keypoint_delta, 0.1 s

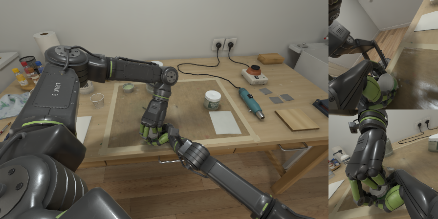R -46 515 408, -81 54 22, 24 -3 97, 30, tips 19 15 125, 14 75 125, 6 45 63, -11 44 56, -22 42 51. L -51 487 407, 0 100 0, 43 0 90, 47, tips 14 -14 124, 25 -76 125, 7 -76 125, -10 -43 56, -22 -42 51. Camera 1316, 0 67 74, 100 0 0

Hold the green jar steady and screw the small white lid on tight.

R500501501502499510494500481t502548482i508453479m500500500r501500499l501500500 L500503500493501485504501513t498454484i497522494m499523492r499500500l501500500
